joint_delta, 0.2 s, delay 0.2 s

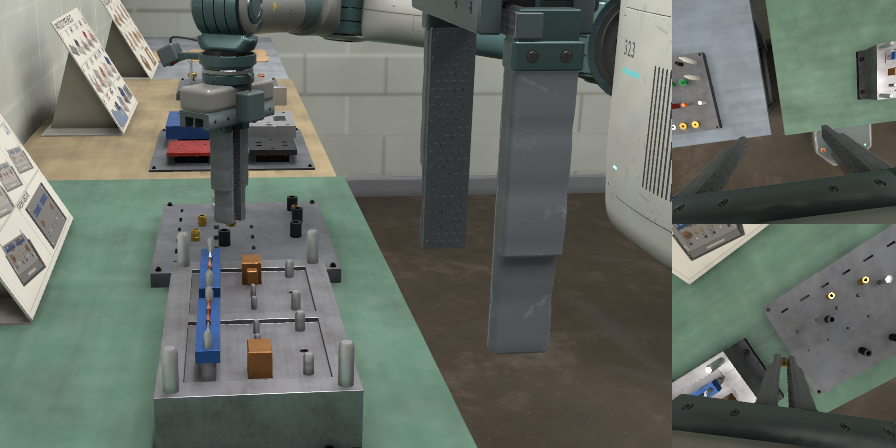R joints 92 50 -87 113 -87 94 -76, 553 -263 84, 0 0 -100, -65 -76 0, 12. L joints 127 76 -97 108 -72 115 -145, 446 504 278, 0 0 -100, 0 -100 0, 128. Torso joints 664. Base. Camera 570 937 435, -12 -95 -29, -99 12 1

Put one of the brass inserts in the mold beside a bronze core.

R519408510505525513795488 B500500500
